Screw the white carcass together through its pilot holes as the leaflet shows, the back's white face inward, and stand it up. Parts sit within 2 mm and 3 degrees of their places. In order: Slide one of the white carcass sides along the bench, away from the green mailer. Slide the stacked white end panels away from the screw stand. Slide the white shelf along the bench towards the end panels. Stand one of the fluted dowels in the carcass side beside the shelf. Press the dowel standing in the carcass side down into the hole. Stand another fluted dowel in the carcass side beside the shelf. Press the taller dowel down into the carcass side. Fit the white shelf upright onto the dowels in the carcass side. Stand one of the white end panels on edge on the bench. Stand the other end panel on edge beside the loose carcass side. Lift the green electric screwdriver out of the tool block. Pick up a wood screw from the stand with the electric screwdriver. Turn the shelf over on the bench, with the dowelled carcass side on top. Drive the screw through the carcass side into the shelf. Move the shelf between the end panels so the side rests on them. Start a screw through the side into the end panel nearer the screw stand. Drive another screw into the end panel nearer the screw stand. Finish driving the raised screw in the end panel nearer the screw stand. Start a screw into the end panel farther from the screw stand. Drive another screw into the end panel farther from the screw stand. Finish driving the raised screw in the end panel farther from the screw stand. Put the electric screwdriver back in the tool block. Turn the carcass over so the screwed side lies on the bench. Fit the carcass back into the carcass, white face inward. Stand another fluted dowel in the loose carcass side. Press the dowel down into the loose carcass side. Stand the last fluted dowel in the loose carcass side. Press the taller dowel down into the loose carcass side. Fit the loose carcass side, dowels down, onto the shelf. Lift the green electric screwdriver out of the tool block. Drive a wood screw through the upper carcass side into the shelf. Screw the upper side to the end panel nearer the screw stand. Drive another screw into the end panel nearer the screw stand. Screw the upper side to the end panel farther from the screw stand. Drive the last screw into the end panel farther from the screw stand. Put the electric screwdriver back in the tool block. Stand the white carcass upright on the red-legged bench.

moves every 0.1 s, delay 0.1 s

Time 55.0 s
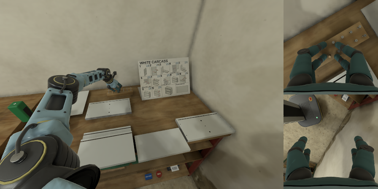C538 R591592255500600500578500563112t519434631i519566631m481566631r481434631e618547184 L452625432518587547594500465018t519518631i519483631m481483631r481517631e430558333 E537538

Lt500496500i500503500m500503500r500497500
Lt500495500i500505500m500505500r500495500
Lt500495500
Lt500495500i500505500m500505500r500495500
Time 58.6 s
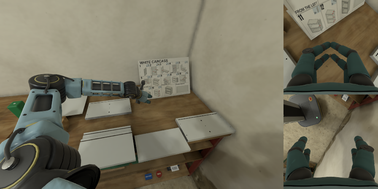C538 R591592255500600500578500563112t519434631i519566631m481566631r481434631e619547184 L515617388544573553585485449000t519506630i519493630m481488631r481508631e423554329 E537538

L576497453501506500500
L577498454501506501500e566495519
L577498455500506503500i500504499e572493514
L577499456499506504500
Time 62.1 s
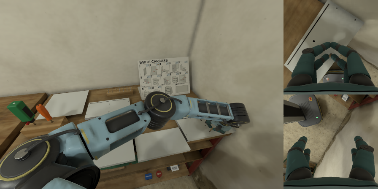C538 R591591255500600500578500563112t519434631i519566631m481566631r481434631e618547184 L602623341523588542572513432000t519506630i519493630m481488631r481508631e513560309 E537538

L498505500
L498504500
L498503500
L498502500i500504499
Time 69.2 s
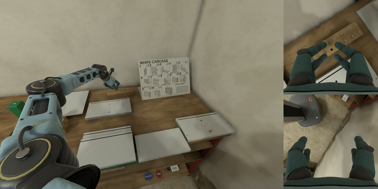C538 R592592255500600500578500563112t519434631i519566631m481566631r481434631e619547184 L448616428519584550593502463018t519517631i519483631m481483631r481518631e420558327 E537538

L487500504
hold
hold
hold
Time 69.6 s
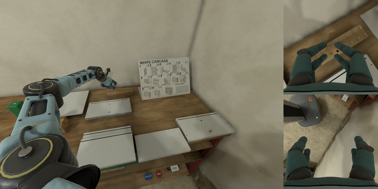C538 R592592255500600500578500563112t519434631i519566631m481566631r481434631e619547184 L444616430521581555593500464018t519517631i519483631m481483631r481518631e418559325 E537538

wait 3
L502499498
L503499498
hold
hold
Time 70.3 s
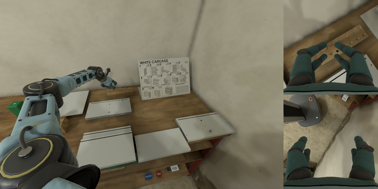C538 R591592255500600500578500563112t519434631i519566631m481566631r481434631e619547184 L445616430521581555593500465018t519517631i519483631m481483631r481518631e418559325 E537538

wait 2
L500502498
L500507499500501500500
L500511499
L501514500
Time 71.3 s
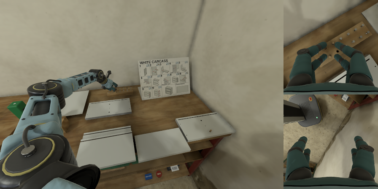C538 R591592255500600500578500563112t519434631i519566631m481566631r481434631e619547184 L445622430521581554593500464018t519517631i519483631m481483631r481518631e419560326 E537538

L500505498
hold
hold
L500500499
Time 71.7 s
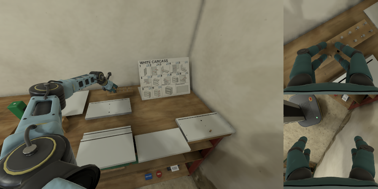C538 R591592255500600500578500563112t519434631i519566631m481566631r481434631e619547184 L445624430521581555593500464018t519517631i519483631m481483631r481517631e419561326 E537538

hold
hold
Lt500496500i500504500m500504500r500496500
hold
Lt500496500
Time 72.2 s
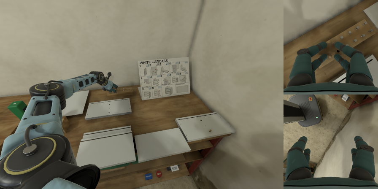C538 R591592255500600500578500563112t519434631i519566631m481566631r481434631e619547184 L445624430521581555593500464017t519516631i519483631m481483631r481517631e419561327 E537538

Lt500496500i500504500m500504500r500496500
Lt500496500i500504500m500504500r500496500
Lt500496500r500496500
Lt500496500i500504500m500504500r500496500
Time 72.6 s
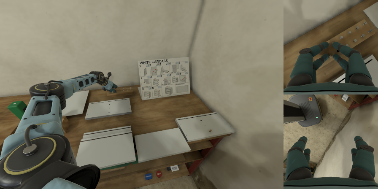C538 R591592255500600500578500563112t519434631i519566631m481566631r481434631e619547184 L445624430521581555593500464007t519511631i519488631m481488631r481514631e419561327 E537538

Lt500496500i500504500m500504500r500495500
Lt500496500m500499500
Lt500497500i500504500m500499500r500499500
Lt500499500i500502500m500501499r500499499
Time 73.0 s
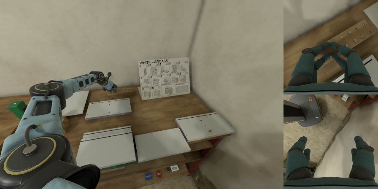C538 R591592255500600500578500563112t519434631i519566631m481566631r481434631e619547184 L445624430521581555593500464000t519507631i519492631m481489631r481511631e419561327 E537538

Lt500497499i500505498m500507498r500494498
Li500504498r500494498
Lt500498498
hold
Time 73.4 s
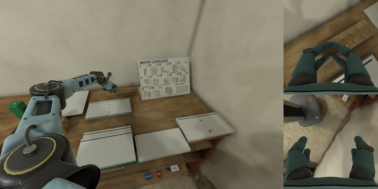C538 R591592255500600500578500563112t519434631i519566631m481566631r481434631e619547184 L445624430521581555593500464000t519506631i519493631m481490631r481511631e419561327 E537538

Lt500498499
hold
L500500499
L500496499
L500491499
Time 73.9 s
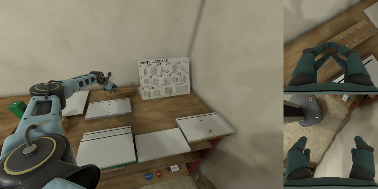C538 R591592255500600500578500563112t519434631i519566631m481566631r481434631e619547184 L445624430521581555593500464000t519506631i519493631m481490631r481511631e419561327 E537538

L500485499
L500479498
L503475497501500502500
L509473495502501504500
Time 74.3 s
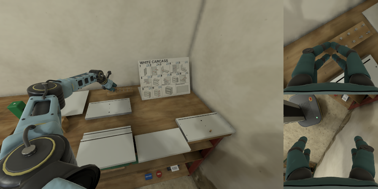C538 R591592255500600500578500563112t519434631i519566631m481566631r481434631e619547184 L445621430521581555593500464000t519506631i519493631m481490631r481511631e419560326 E537538

L523474489505502511500
L537477482508503517500
Re500500500 L553482474513504525500e498492499
L566486469516506531500
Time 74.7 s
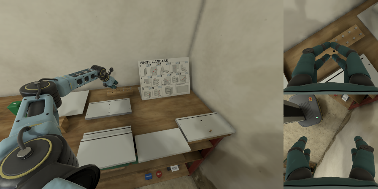C538 R592592255500600500578500563112t519434631i519566631m481566631r481434631e619547184 L450614427515581557592510462000t519506631i519493631m481490631r481511631e416558324 E537538

L575489466518506534500
L580492464518507535500
L583493463517506534500
L583495462515506532500
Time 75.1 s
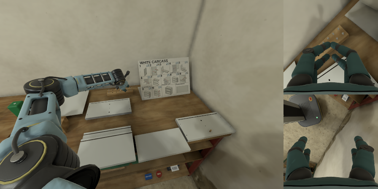C538 R591592255500600500578500563112t519434631i519566631m481566631r481434631e619547184 L471610418492571570580546461000t519506631i519493631m481490631r481511631e421557327 E537538

L583497461513506530500e571499528
L582498461510506527500
L582499461508506524500
L581500461505505521500
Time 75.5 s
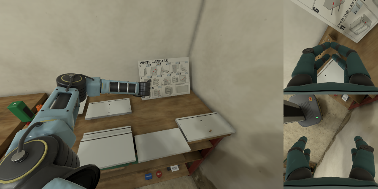C538 R591592255500600500578500563112t519434631i519566631m481566631r481434631e618547184 L496609406476555580557575466000t519506631i519493631m481490631r481511631e440557336 E537538

L581502460502505517500
L581503460499505513500e585499493
L581505460495505508500
L580505461492505504500
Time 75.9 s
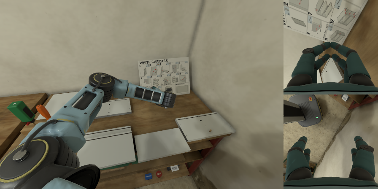C538 R591592255500600500578500563112t519434631i519566631m481566631r481434631e618547184 L521609395470546584538586466000t519506631i519493631m481490631r481511631e466558337 E537538

L580505462489506498500
L579507462486507492500
L578508463483507485500
L577510463479508479500
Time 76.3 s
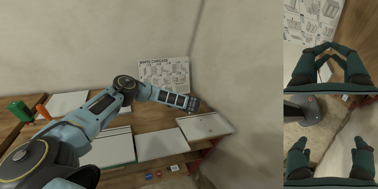C538 R591591255500600500578500563112t519434631i519566631m481566631r481434631e618547184 L546611383474554580535583456000t519506631i519493631m481490631r481511631e488558331 E537538

L575510465477508473500
L572511467475509469500
L566511471475509466500
L559510475476508465500
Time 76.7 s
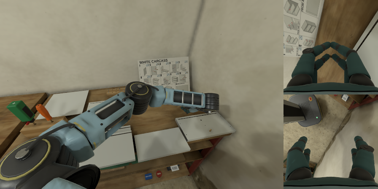C538 R591591255500600500578500563112t519434631i519566631m481566631r481434631e618547184 L571615372495574567548560436000t519506631i519493631m481490631r481511631e498561324 E537538

L549509479478507467500
L541507483481506469500
L532506487484505474500
L524504491488504478500t500498499
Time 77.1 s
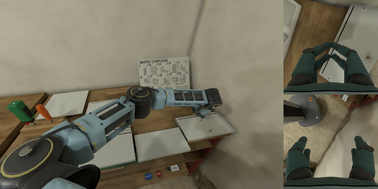C538 R591591255500600500578500563112t519434631i519566631m481566631r481434631e618547184 L589618363527585546557525421000t519506631i519493631m481490631r481511631e499564323 E537538

L517503494491503483500
L511502496494502487500
L506501497496501492500
hold
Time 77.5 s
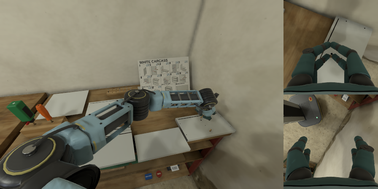C538 R591591255500600500578500563112t519434631i519566631m481566631r481434631e618547184 L597620360545582535557504418000t519506631i519493631m481490631r481511631e497568324 E537538

Li500503498
L499499500
hold
Li500503499
hold
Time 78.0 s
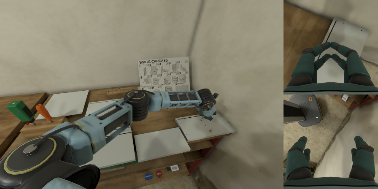C538 R591591255500600500578500563112t519434631i519566631m481566631r481434631e618547184 L598620360548581533557500418000t519506631i519493630m481490631r481511631e496569324 E537538

L498502501
L498506502
L498509503
L498510503
L498509502
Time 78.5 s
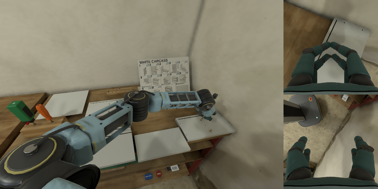C538 R591591255500600500578500563112t519434631i519566631m481566631r481434631e618547184 L598621361548581533557500418000t519506631i519492630m481490631r481511631e497569324 E537538

L498509501
hold
hold
Li500504499
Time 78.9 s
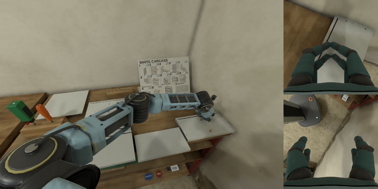C538 R591591255500600500578500563112t519434631i519566631m481566631r481434631e618547184 L598624361548581533557500418000t519506631i519492630m481490631r481510631e497570323 E537538

hold
Lt500497499
hold
Lr500497499
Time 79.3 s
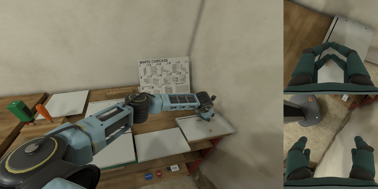C538 R591591255500600500578500563112t519434631i519566631m481566631r481434631e618547184 L598625361548581533557500418000t519506631i519493631m481493630r481507630e497571323 E537538

Li500504498
hold
L497500500
L496500500t500498499
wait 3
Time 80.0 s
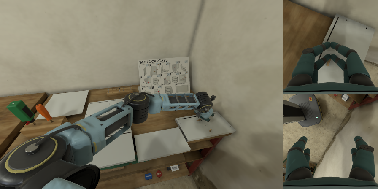C538 R591591255500600500578500563112t519434631i519566631m481566631r481434631e618547184 L597625361548581533557500418000t519506631i519493631m481493630r481507630e497571324 E537538

hold
L499494499t500499499i500503499r500498499
L498488499t500503500i500498500m500498500r500502500
L498480499t500509501i500492501m500492501r500507501
L498475499t500511501i500490501m500490501r500510501
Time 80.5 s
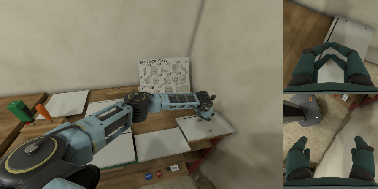C538 R591591255500600500578500563112t519434631i519566631m481566631r481434631e618547184 L597623361548581533557500418000t519508631i519492631m481492630r481508630e496570324 E537538

L498472500
L499472500t500504500
L498476500
L498480500
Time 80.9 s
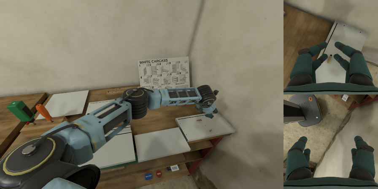C538 R591591255500600500578500563112t519434631i519566631m481566631r481434631e618547184 L597615361548581533557500418017t519517631i519483632m481484631r481517631e496567325 E537538

L498487499
hold
hold
hold
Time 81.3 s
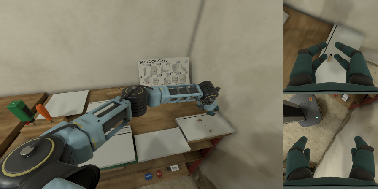C538 R591591255500600500578500563112t519434631i519566631m481566631r481434631e618547184 L597611361548581533557500418018t519517631i519483632m481483631r481517631e495565326 E537538

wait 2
Lt500507502i500493502m500493502r500507502
Lt500523504i500477504m500477504r500523504
Lt500539502i500461502m500461502r500539502
Lt500541498i500458498m500458498r500542498
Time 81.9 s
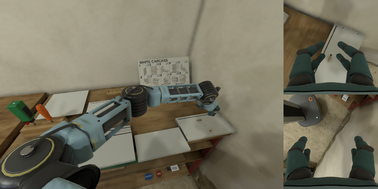C538 R591591255500600500578500563112t519434631i519566631m481566631r481434631e618547184 L597611361548581533557500418043t519531635i519471635m481472634r481529634e495565326 E537538

Lm500469496r500531496
Li500483496
hold
hold
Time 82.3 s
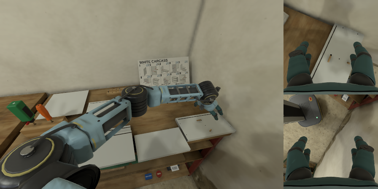C538 R591591255500600500578500563112t519434631i519566631m481566631r481434631e618547184 L597611361548581533557500418111t519565632i519436632m481436632r481564632e495565326 E537538

Lt500501499 B501500499
B508496498
B520489497
B531483496
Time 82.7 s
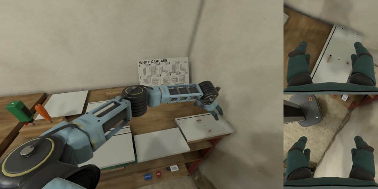C538 R592590255500600501578499563112t519434631i519566631m481566631r481434631e618547184 L597611362549581533557500418111t519566631i519434631m481435631r481566631e496565326 E537538

B534481495
B528484495
B516491498
hold
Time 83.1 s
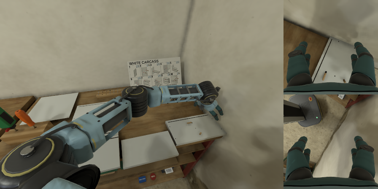C538 R591592255499600500578501563112t519434631i519566631m481566631r481434631e614547183 L596612361547582533557500418111t519566631i519434631m481435631r481566631e492565324 E537538

hold
hold
hold
hold
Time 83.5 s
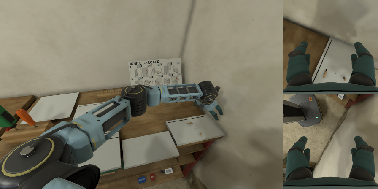C538 R591590255500600501578499563112t519434631i519566631m481566631r481434631e619547184 L597610361549581533557500418111t519566631i519434631m481435631r481566631e496565327 E537538

hold
hold
hold
hold
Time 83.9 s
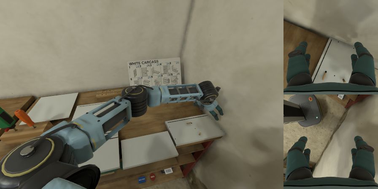C538 R591591255500600500578500563112t519434631i519566631m481566631r481434631e618547184 L597611361548581533557500418111t519566631i519434631m481435631r481566631e495565326 E537538

hold
hold
L497499499498497499500t500490500i500509500m500509500r500491500
L495498498496494499500t500487500i500512500m500512500r500488500
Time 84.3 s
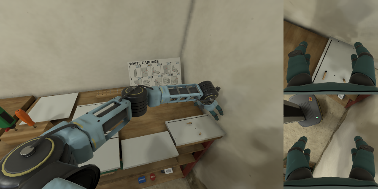C538 R591591255500600500578500563112t519434631i519566631m481566631r481434631e618547184 L597611361548581533557500418111t519566631i519434631m481435631r481566631e495565326 E537538

L492498497492488498500t500488500m500511500r500489500
L491498496489484497500t500489500i500510499m500511499r500489499
L489499495486479497500t500488497i500510500m500511500r500489500
L488499494484476496500t500488493i500510498m500511496r500489497
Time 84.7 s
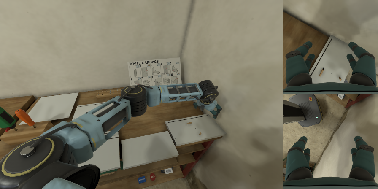C538 R591591255500600500578500563112t519434631i519566631m481566631r481434631e618547184 L595611361546583532566492426086t519550631i519448631m481449631r481552631e495565326 E537538

L487499494482473497500t500485486i500511492m500512489r500488490
L487499494482472496500t500485484i500512487m500515484r500486485
L486500494482471497500t500488487i500516483m500515484r500485484
L486501494483470497500t500491491i500513486m500512488r500488487
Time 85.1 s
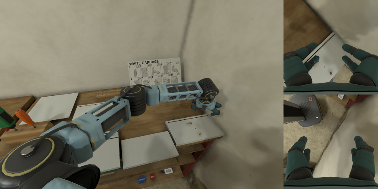C538 R591591255500600500578500563112t519434631i519566631m481566631r481434631e618547184 L592611359541587528584477450053t519531616i519462623m481465620r481536621e494565327 E537538

L486502494483470498500t500492495i500510489m500509491r500491490
L487503494483469498500t500491497i500508493m500508495r500492494
L487503494484469498500t500492499i500508496m500508497r500492497
L487503494484469498500t500497499m500505499
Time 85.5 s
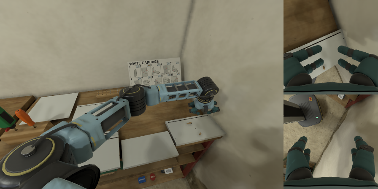C538 R591591255500600500578500563112t519434631i519566631m481566631r481434631e618547184 L588612357534591524594469484029t519520609i519475610m481476610r481524610e494565327 E537538

L487504494485469499500t500493496i500509495m500508495r500491495
L487504495485468499500t500499500i500505500m500504500r500496500
L488505495486468500500t500495498i500508496m500508496r500492496
L488505495487468500500t500502502i500501502m500500502r500500502
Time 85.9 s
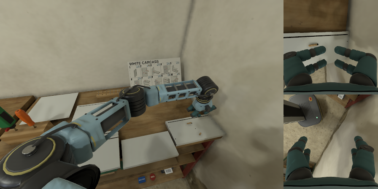C538 R591591255500600500578500563112t519434631i519566631m481566631r481434631e618547184 L584613355528594520592468522016t519515608i519483608m481483608r481517608e494566327 E537538

L487506495488468501500
L487506495488467501500i500498502
L487507496488467501500
L487508496489467501500
